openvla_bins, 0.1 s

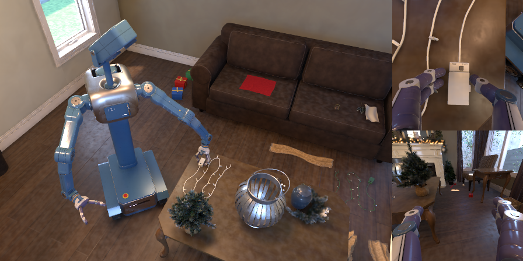R -639 520 1825, 82 50 -27, -55 56 -63, 126, tips 0 -75 146, 12 74 147, -12 74 147. L 48 259 2374, -14 89 43, -92 -28 28, 46, tips 0 31 146, 12 -30 147, -12 -34 146. Camera 2342, 2 -72 -70

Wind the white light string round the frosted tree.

128 128 128 128 128 128 255 128 128 128 128 128 128 128 128 128 128 128 128 128 128 128 73 128 127 128 128 129 128 128 129 128
